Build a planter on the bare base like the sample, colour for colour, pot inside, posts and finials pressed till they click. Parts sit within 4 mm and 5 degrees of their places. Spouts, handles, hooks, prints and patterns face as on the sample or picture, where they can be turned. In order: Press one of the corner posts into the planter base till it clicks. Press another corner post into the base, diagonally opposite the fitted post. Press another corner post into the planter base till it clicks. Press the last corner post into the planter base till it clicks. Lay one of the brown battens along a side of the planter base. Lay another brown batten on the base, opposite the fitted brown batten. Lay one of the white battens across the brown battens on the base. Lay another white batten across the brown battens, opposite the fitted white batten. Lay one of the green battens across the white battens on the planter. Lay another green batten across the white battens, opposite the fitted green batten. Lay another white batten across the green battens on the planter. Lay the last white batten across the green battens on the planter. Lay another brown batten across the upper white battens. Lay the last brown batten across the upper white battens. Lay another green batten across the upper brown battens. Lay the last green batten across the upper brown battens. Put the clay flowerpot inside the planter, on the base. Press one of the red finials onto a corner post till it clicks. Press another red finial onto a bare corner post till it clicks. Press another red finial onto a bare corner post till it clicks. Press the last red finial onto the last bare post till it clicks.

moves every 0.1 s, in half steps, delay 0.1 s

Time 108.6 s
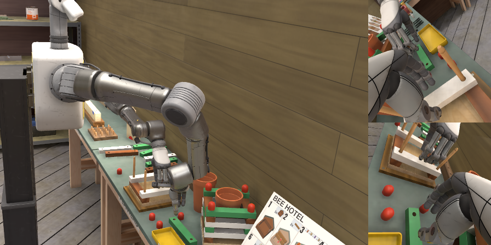C519 R508705593508599509500491600035t514525634i525576635m506576635r489577631e506583521 L486699641501600500458500591041t514478634i525421635m507421635r489420631e424643734

R484530576522486485500 L428486586500480500500
R487532557518490487500 L423504592499478502500
R493530535511494492500 L424506595499478502500
R495520513505498496500 L431506599500478500500
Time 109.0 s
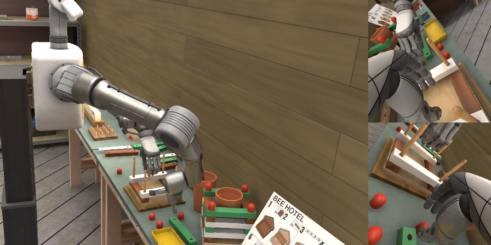C519 R506712605514597521492480598035t514525634i525576635m506577635r489577631e503599520 L471697659501600499445501583041t514478634i525421635m507421635r489420631e402641747

R497506505 L440506602502478501500
L453506609502476501500
L464504613502474501500
L481504615500474500500
